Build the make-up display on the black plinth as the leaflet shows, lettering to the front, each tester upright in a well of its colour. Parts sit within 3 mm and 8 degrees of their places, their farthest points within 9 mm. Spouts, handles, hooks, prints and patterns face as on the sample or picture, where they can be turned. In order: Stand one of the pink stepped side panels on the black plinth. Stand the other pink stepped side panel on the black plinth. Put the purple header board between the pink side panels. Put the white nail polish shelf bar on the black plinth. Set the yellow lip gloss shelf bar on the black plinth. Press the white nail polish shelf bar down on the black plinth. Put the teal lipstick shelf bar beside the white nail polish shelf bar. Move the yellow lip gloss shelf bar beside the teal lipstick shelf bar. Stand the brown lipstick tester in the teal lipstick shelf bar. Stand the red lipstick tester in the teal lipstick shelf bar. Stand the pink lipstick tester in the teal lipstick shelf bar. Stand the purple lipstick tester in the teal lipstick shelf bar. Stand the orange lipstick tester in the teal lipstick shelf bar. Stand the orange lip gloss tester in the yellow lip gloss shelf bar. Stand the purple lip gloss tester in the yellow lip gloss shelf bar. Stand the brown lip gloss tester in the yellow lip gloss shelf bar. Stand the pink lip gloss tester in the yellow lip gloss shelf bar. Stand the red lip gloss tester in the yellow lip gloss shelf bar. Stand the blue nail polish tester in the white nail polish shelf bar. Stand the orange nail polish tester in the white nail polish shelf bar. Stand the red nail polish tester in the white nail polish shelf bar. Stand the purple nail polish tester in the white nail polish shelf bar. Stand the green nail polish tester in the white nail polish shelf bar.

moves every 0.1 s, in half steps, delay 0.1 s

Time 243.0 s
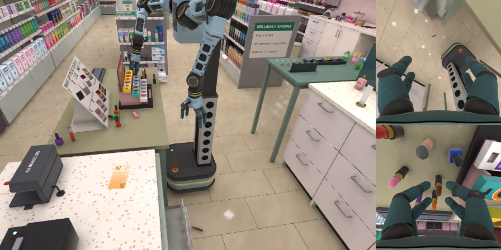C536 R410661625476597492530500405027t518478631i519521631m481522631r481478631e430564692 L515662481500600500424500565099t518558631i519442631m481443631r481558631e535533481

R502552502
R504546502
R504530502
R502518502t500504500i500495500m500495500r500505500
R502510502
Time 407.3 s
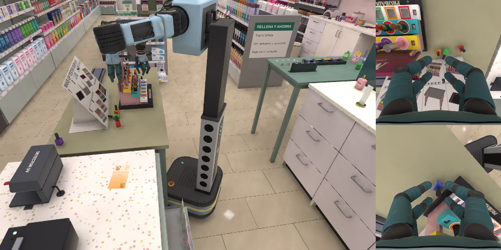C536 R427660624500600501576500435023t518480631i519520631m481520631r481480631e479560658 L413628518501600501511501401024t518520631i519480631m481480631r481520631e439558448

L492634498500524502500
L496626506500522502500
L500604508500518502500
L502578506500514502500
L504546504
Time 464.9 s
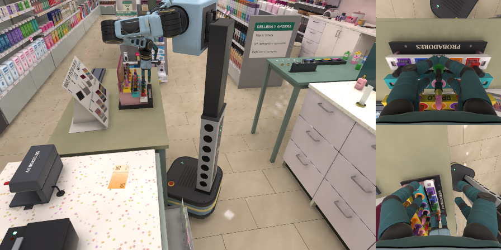C536 R441629620500600500600500500069t518457631i519542631m481542631r481458631e493545668 L441654577494600498516499401000t518507631i519494631m481488631r481514631e421568512

L502512498
L502514498
L502514498
L502510496
L500506496
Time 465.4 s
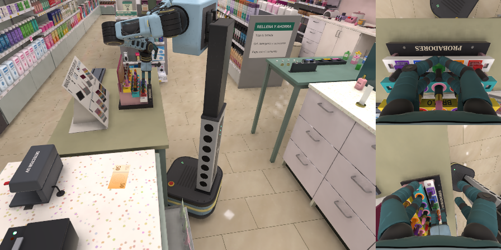C536 R441629620500600500600500500069t518457631i519542631m481542631r481458631e493545668 L441657577494600498516499401000t518507631i519494631m481488631r481514631e421569513

hold
hold
L502500498
hold
hold
R502486500t500505500i500495500m500495500r500504500 Lt500499500i500502499
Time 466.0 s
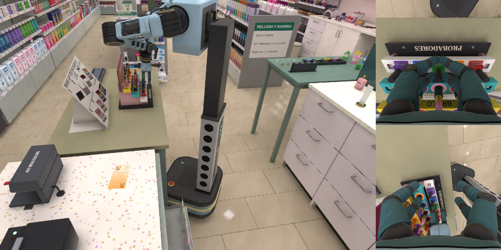C536 R441629620500600500600500500069t518457631i519542631m481542631r481458631e493545668 L441657577494600498516499401000t518507631i519494631m481488631r481514631e421570513

R504474506 L502498498t500504500i500496500m500500499r500499500
R513462528r500504500 Lt500509500i500490500m500496500r500503500
R524458549t500505500i500495500m500495500r500505500 Lt500510500i500488500m500494500r500504500
R534460567i500495500m500495500r500505500 Lr500504500
R537466573t500501500i500498500m500498500r500502500 L502496500
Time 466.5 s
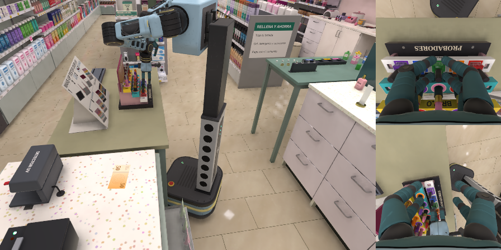C536 R442625624499600500600501500059t518462631i519538631m481538631r481462631e498544670 L441657577494600498516499401011t518515631i519487631m481485631r481516631e421570513

R532476563t500506499i500491499m500491499r500509499 L502482498
R524482547t500503499i500495499m500495499r500505499 L502464498t500506500i500493500m500494500r500506500
R513490528t500509499i500488498m500488498r500512498 L506432498t500516500i500484500m500484500r500516500
Rt500498500i500503500m500503500r500498500 L512406498e490450492
Rt500497501 L520382501i500489500m500489500r500511500e490438494
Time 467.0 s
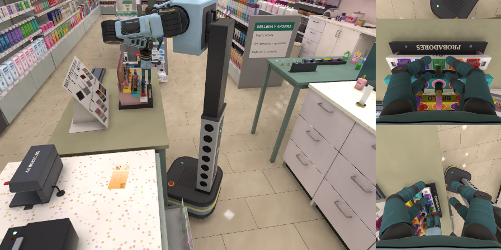C536 R448620636499600500600501500044t518469630i519529630m481529630r481470630e511545675 L442652577494600498516499401030t518524631i519477631m481477631r481523631e421567512

Rm500507501 L530372503e494432504
L540366505e496436506
L544366504e500438508
L546366504
R502498496 L546366504
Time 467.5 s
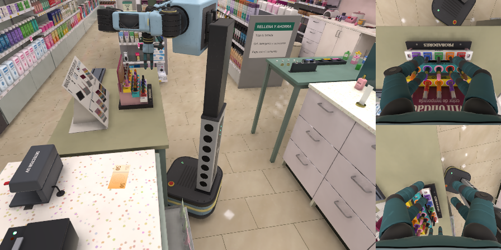C536 R448619637500600500600500500051t518466631i519534631m481534631r481467631e512545675 L447627578494600499516500401051t518534631i519466631m481466631r481534631e419554511

L546366504
L546366504
L546370504
L544378504e519442523
L536402503e519448519
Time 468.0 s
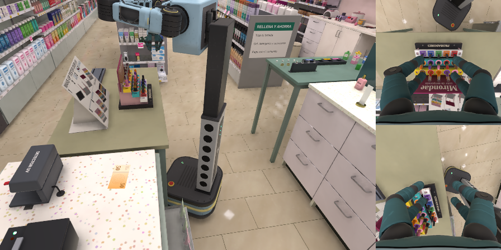C536 R448619637500600500600500500052t518466631i519534631m481534631r481467631e512545675 L456600580494600499516500401051t518534631i519466631m481466631r481534631e421543515

L526426501e514462514
L516456499
hold
hold
hold
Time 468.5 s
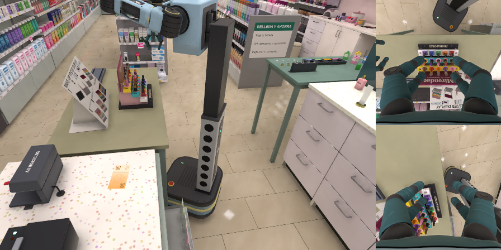C536 R448619637500600500600500500052t518466631i519534631m481534631r481467631e512545675 L461585581494600498516499401051t518534631i519466631m481466631r481534631e423535517

hold
hold
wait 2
R502498494
hold
hold
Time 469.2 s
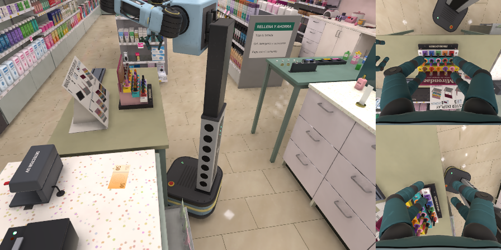C536 R448619637500600500600500500052t518466631i519534631m481534631r481467631e512545675 L461585581494600498516499401051t518534631i519466631m481466631r481534631e424535517

hold
hold
hold
hold
hold
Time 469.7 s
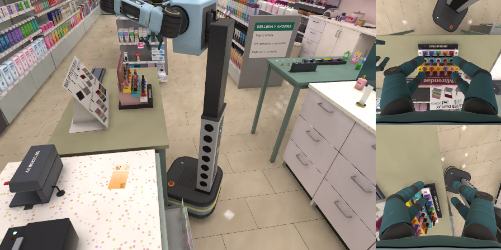C536 R448619636500600500600500500052t518466631i519534631m481534631r481467631e512545675 L461585581494600498516499401051t518534631i519466631m481466631r481534631e424535517

hold
hold
hold
hold
hold
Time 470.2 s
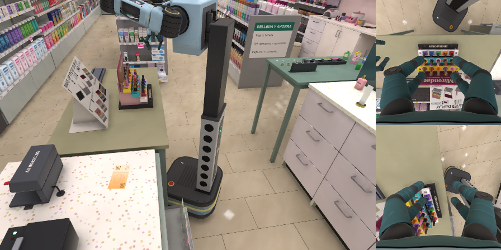C536 R448619636500600500600500500052t518466631i519534631m481534631r481467631e512545675 L461585581494600498516499401051t518534631i519466631m481466631r481534631e424535517

done
